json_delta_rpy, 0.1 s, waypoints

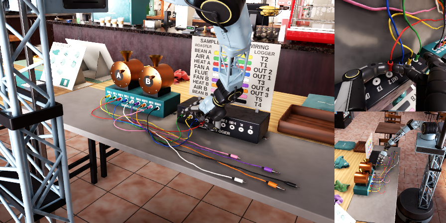R 652 -181 52, 28 55 -79, -8 83 55, 6, tips 0 -16 158, 30 94 176, 0 14 161, -30 95 176. Base. Camera -430 -820 586, 73 58 -36, 62 -78 3

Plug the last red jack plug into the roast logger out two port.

{"arm": {"position": {"x": 3.0, "y": -0.1, "z": -0.5}, "rotation": {"roll": -0.1, "pitch": -0.1, "yaw": -0.1}, "grip": 0.00, "thumb": {"thumb_x": 0.0, "thumb_y": 7.9, "thumb_z": -4.8}, "index": {"index_x": 0.0, "index_y": -1.0, "index_z": 0.0}, "middle": {"middle_x": 0.0, "middle_y": -11.2, "middle_z": -6.3}, "ring": {"ring_x": 0.0, "ring_y": -0.9, "ring_z": 0.0}}}
